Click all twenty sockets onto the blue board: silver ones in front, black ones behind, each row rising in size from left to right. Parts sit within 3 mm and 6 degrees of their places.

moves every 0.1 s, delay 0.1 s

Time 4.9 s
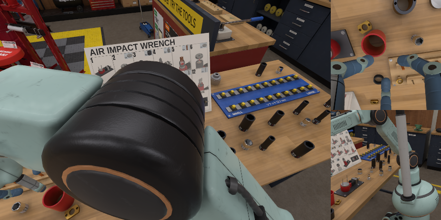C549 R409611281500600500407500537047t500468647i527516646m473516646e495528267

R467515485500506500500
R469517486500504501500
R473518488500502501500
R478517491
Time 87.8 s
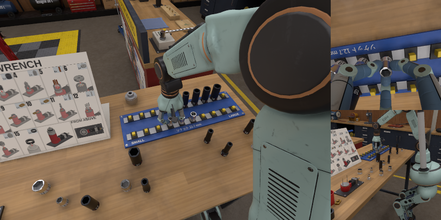C549 R505629348503600500408503538013t500486645i513508645m488507645e534516284

R501508500
R501510500
R500511500
R500510500
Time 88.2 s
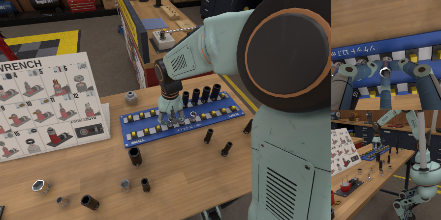C549 R505630349503600500408503538013t500486645i513508644m488507645e534517285

R501512500t500518490i478487485m523487484
R500500501500500500500
R500500500
hold
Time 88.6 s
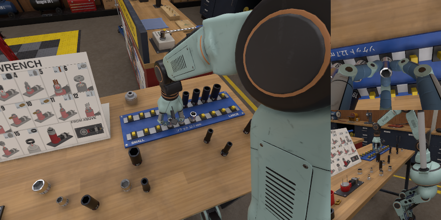C549 R505630349503600500408503538013t500486645i513508644m488507645e534517284

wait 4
R501499500
R501498500
hold
hold
R500498500499501500500t500509495i488492493m513493493
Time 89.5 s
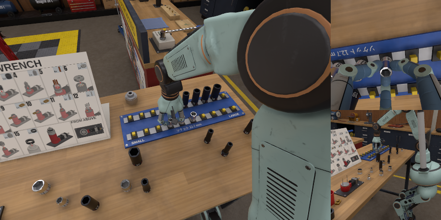C549 R505630348503600500407503538013t500486645i513508645m488507645e534517284

R500496500t500499500i499500500m501500500
R501489500500500501500t500498500i502501500m498501500
R500480498t500496500i503502500m497502500
R493472491500500501500t500489500i509505500m490505500
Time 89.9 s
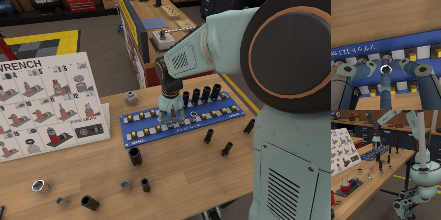C549 R505627348502600500408502538018t500484645i515510646m486508646e535516283

R484470481500501501500t500484501i513507501m486508501
R476477471499502501500i512506501
R471486464499502501500
R468493461499502501500
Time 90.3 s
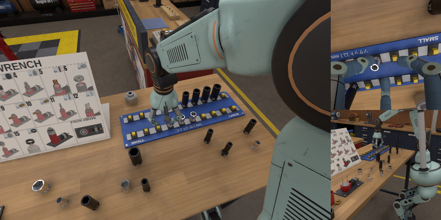C549 R497616339501600500408501540046t500468646i526516646m473515646e537512275

R467497460499503501500t500499500m499501500
R466499460499503500500
R467500460499502500500
R467500460499502501500
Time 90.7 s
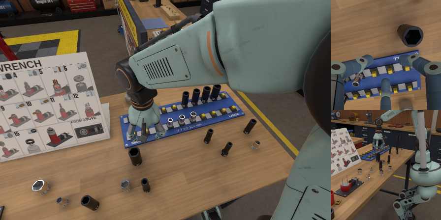C549 R483615321501600500410501544050t500467646i528517646m472516647e537510269

R467499460499503501500
R467499460499503501500
R466500460499502501500
R466500460499502501500
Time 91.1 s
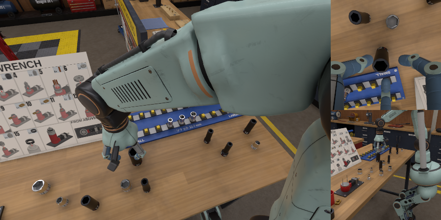C549 R469614304501600500412501547050t500467646i528517646m472516647e536510266

R466500459499503500500
R467500460
R467501461499502501500
R470503464
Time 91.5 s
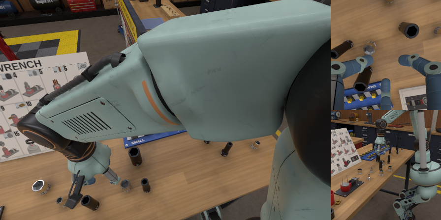C549 R454614287501600500413501550050t500467646i528517646m472516647e529511266

R474504469
R482507479
R490509488
R496506495
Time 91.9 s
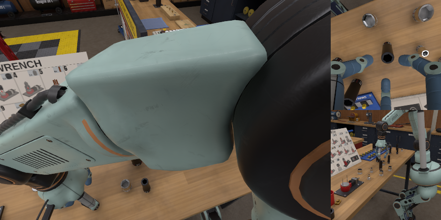C549 R445616275501600500414501551050t500467646i528517646m472516647e522513265

R499503498
hold
hold
R500508500t500505500i496497500m505497500
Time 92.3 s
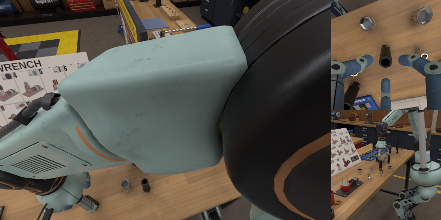C549 R444618274500600499414501551050t500467646i528517646m472516647e520513265

R500516500t500511500i490494500m510494500
R500518500t500511500m510494500
R500516500501500500500t500511500i490494500m510495500
R500511500t500505498i493496497m508496497
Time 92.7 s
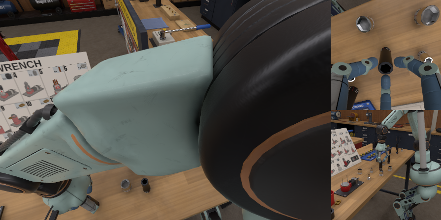C549 R444624274500600499414501551030t500477646i520512646m480511647e518514265

Rt500503500i497498500m504498500
R500501500t500505498i493496497m507495497
Rt500514494i484491492m517490491
Rt500521489i475486483m526485482
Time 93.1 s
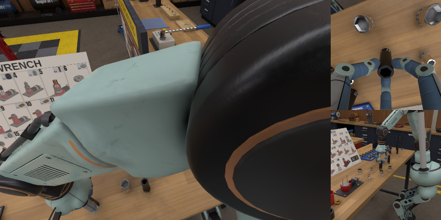C549 R444626274500600500414500551022t500481646i517509646m484509646e516515265

Ri476486484m525486483
Rt500518491i478487486m523487485
Rt500515493i482489489m520489488
Rt500511495i486491492m515491491
Ri487491492
R500499501t500513494i485490491m517491490
R501491502t500514493i484489490m518490489
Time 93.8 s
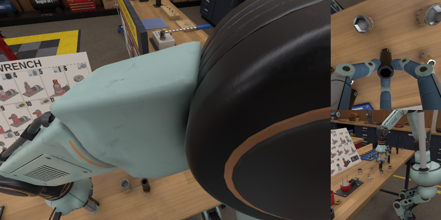C549 R444626274500600500414500551020t500482646i515509645m484508646e516515265

R502482505m519490489
R507478517501500501500t500517491i481488488m521489486
R513478532t500518491i480487487m523488485
R517482542500499500500t500520489i477485485m525486483
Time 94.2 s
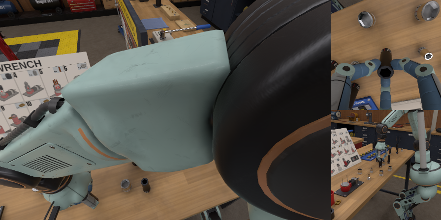C549 R446620278500600500414500551020t500482646i515509645m485508646e521513265

R518489546500498500500t500521488i476485483m526486482
R519495547501498500500
R519496548501498500500
R520496548501498500500
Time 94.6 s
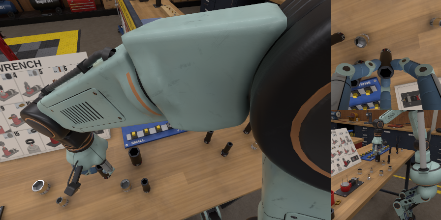C549 R453615297499600500413499549019t500482645i515509645m485508645e526512268

R520497549501498499500
R521497547501498499500
R523497546
R526497544501498500500
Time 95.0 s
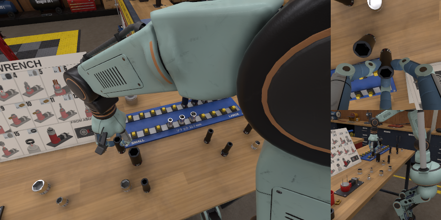C549 R462613318499600500411499546019t500483645i515509645m485508645e528513273

R528497544
R530497542501498499500t500520489i477484484
R532497540
R534497538501498500500
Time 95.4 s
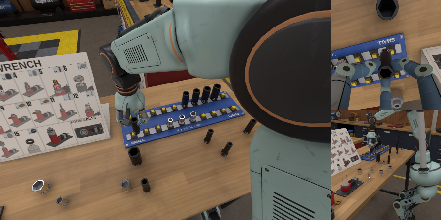C549 R474612337499600500410499544019t500483645i515509645m485508645e529515278

R536497537
R537497536500498499500
R536497536
R536498536501499499500
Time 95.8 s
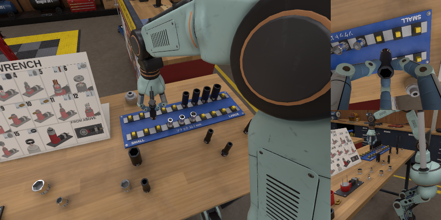C549 R490611353499600500409499541019t500482645i515509645m485508645e532517283

R537499535
R533502532
R527504527
R518508518
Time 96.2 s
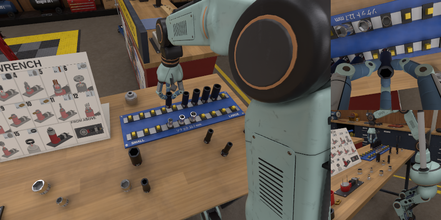C549 R505611368499600500408499540019t500482645i515509645m485508645e534520290

R510510509
R503507503
hold
hold
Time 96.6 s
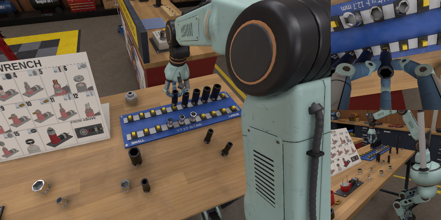C549 R511615373499600500408499540019t500482645i515509645m485508645e535523294

Ri478483484
R500500500
R500501500500499500500
R501503499
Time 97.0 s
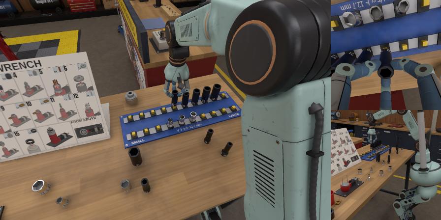C549 R510615374499600501408499540019t500482645i515509645m485508645e535522294

R500503499500498499500
R500503499
R500504500
R500505500
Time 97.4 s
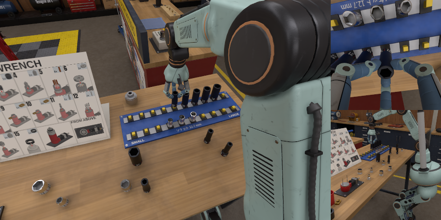C549 R510616373500600501408500538019t500482645i515509645m485508645e535523295

R500505500
R500505500
R500505500
R500506500
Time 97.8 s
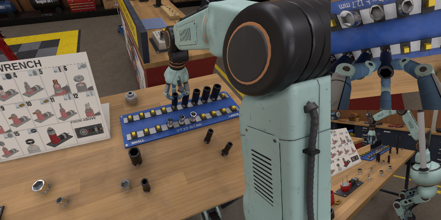C549 R511618373500600501408500538019t500482645i515509645m485508645e534523295

R500508500
R500508500
R500509500499500500500
R500511500
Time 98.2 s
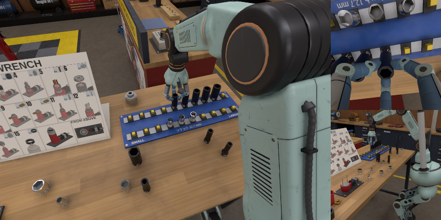C549 R510620374500600501408500538019t500482645i515508645m485508645e534524296

R500511500
R500511499
R500500501500500500500i475486483
R500499500
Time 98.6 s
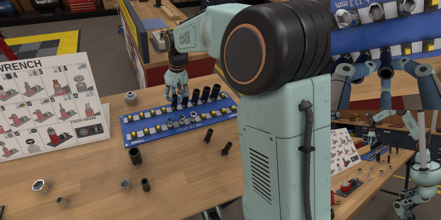C549 R510621374500600501408500538019t500483645i515508645m485508645e534524297

hold
hold
R500501500
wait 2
R500500499
R500498499
R500497499
